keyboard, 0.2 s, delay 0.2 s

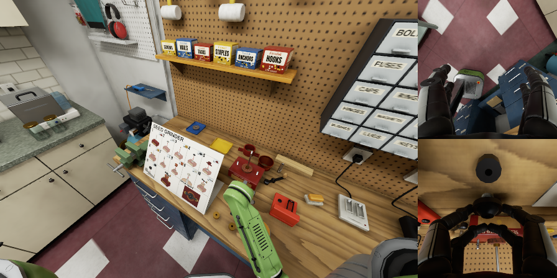R 165 643 342, 28 82 49, -87 1 49, 45, tips 19 -30 147, 18 31 147, -18 7 140, -18 -7 140. L -672 548 37, 0 100 0, -19 0 98, 126, tips 18 74 147, 18 -74 147, -18 -74 147, -18 74 147. Base. Head -2 42. Camera 685, 0 66 75, 100 0 0

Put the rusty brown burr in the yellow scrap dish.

R> f5 x15
